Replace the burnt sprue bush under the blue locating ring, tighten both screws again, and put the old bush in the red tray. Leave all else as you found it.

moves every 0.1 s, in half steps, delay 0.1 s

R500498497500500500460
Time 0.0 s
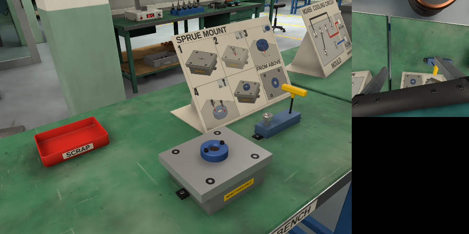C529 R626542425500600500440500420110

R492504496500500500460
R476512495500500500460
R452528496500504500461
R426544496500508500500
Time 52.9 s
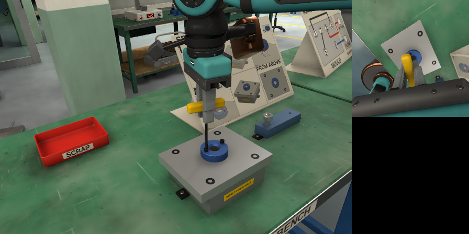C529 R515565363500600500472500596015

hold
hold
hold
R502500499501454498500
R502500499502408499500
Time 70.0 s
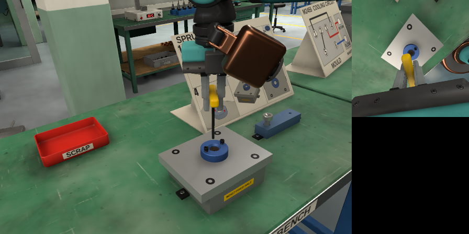C529 R523562370500600500599500484015

R603500589500608500500
R605502589502616499500
R600502587502620499500
R599500584502622499500
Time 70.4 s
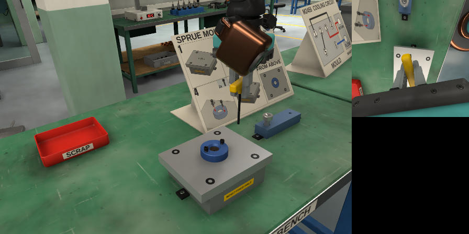C529 R540562385500600500568500427015

R596500582503624500500
R597502582503624499500
R598502583502624501500
R599502585502624500500
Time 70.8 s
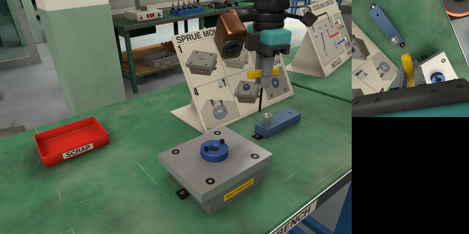C529 R554563397500600500511500401015

R601502586502622500500
R604502588502616498500
R604506588501606497500
R593520578502586499500
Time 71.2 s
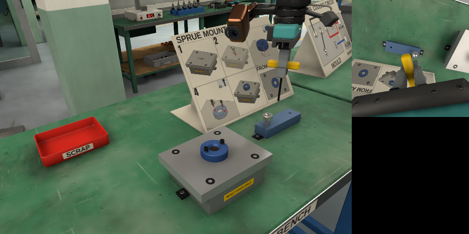C529 R573564414500600500437499423015

R576536565502564499500
R551554542501538499500
R531566525
R515564510
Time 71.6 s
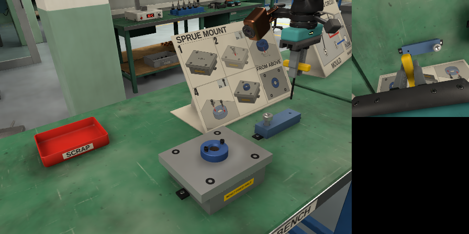C529 R583570423500600500417499444015

R506552502
R501530498
hold
hold
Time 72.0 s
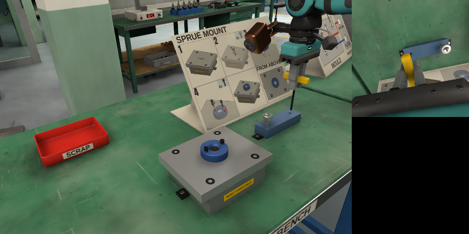C529 R584579424500600500417500445015

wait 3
R498496496
hold
hold
R501498496
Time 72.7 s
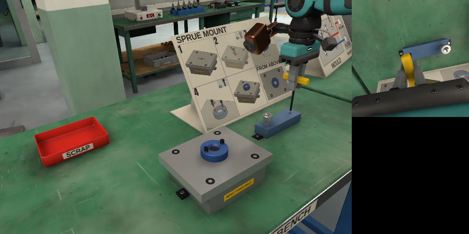C529 R584579424500600500417500444015

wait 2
R499496497
hold
R499498497
R499502497
R499506497
R499508497
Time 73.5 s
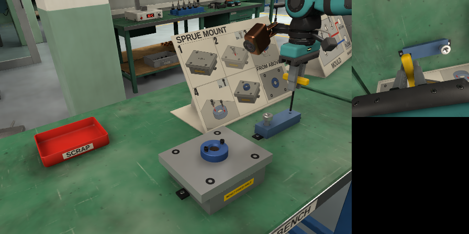C529 R584579424500600500417500444015

R501510498
R501512498
R501512498
R499512497
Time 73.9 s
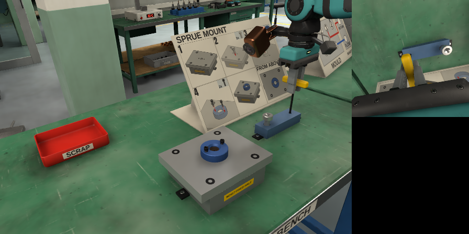C529 R584582424500600500417500444015

R499512497
R499512497
R501512498
R502512497
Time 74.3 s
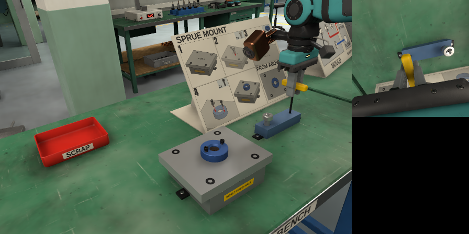C529 R584584424500600500417500444015

R501512496
R501510496
R499508497
R501506498
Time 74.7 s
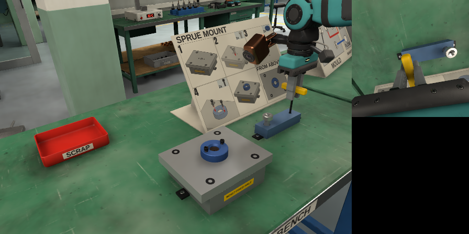C529 R584586424500600500417500444015

hold
hold
hold
R499498497500502500531
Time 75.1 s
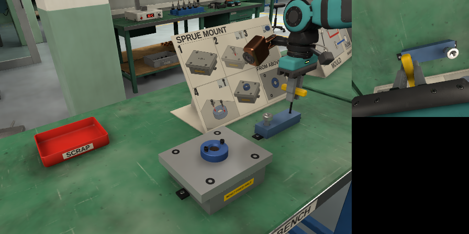C529 R584587424500600500417500444015

hold
hold
hold
R501492498
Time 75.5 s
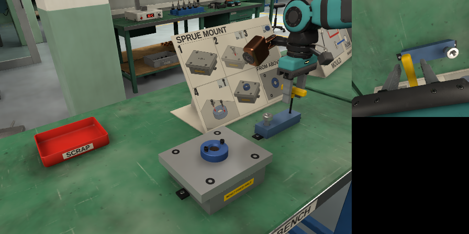C529 R584588424500600500416500445046

R501476498
R499452497
R497420493502498501500
R488402482503496502500
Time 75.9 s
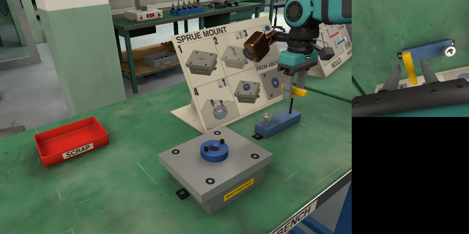C529 R584581424500600500417500445046

R465416455510490507500
R439444429518486510500
R423474410525482516500
R415490406531482522500
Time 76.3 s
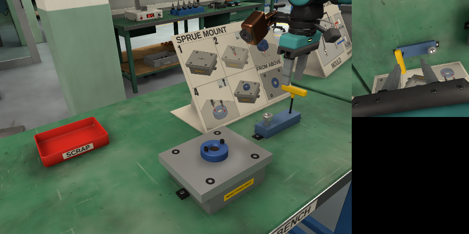C529 R575570415495600508421501439046

R418498409533480527500
R420500415533482528534
R424500419533482530500
R425500421531482533500
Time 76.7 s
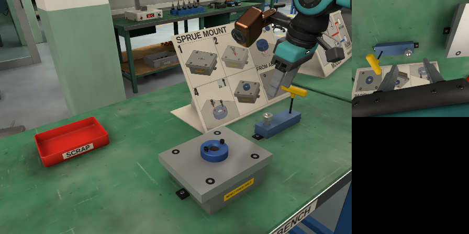C529 R561570400479594526427502431080

R425498420531482532500
R427498421529482535500
R425498419528482535500
R424500418527480535500
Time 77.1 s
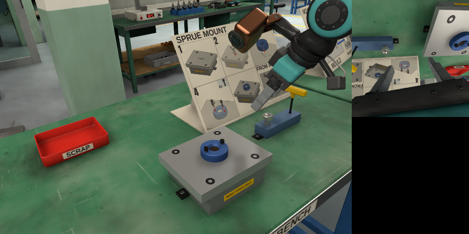C529 R549570387458583538435502424080

R421498411524478535500
R419498409522478535500
R422498409518478532500
R428498414515478529500
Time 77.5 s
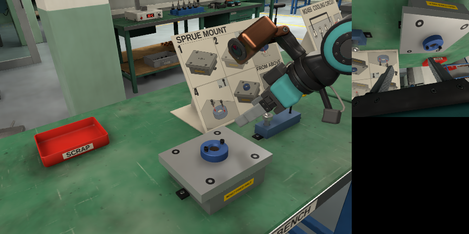C529 R535570372439567542444501417080

R445500431510482520500
R461500451506488513500
R479500473
R491500487501496503500
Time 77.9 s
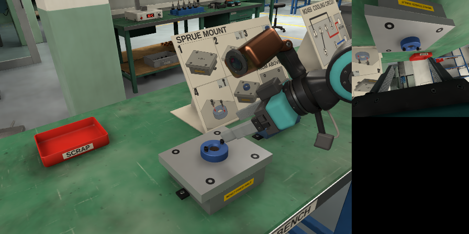C529 R527570363430559540451500413080

hold
hold
hold
hold
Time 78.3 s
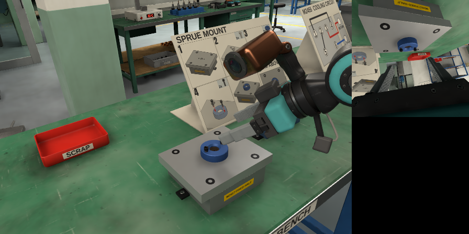C529 R527571362429559539452500412080

hold
R502498501
hold
hold
R503498499
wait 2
R491518505
R479538512
R466564519
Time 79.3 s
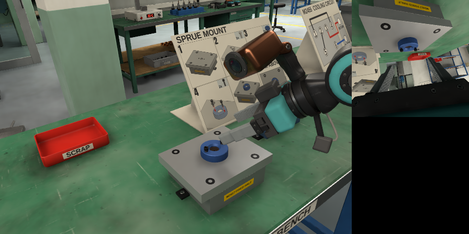C529 R526572363429559539452500412080

R461572521
R466566519
R475550515
R487528509
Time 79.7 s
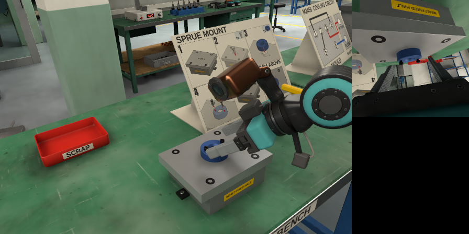C529 R519584366429559539452500412080

R494512504
hold
hold
hold
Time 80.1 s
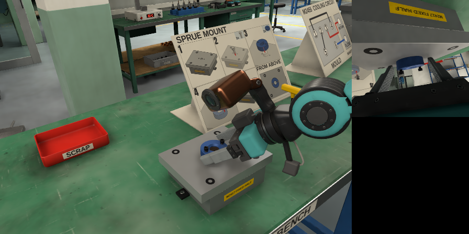C529 R518587367429559539452500412080

R501498498499500502460
R501498498499500502460
R503498499500500500460
R503498499500500500490
